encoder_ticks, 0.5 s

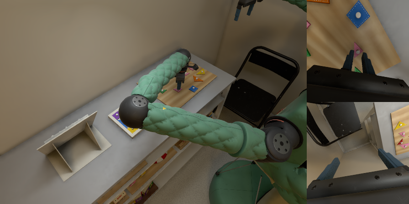R joints 120 55 -92 103 -68 108 -129, 698 -325 306, 0 0 -100, 0 100 0, 110. L joints 120 51 -117 122 104 -78 114, 644 207 49, 0 0 -100, -74 67 0, 23. Torso joints 456. Camera 5 847 912, 54 -38 -75, -58 -81 -1
3412,2679,1004,3219,1273,3276,576,110,3412,2623,722,3435,3231,1160,3343,23,456

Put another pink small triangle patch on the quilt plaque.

3412,2679,1004,3219,1274,3276,576,110,3394,2624,717,3440,3210,1174,3349,23,456
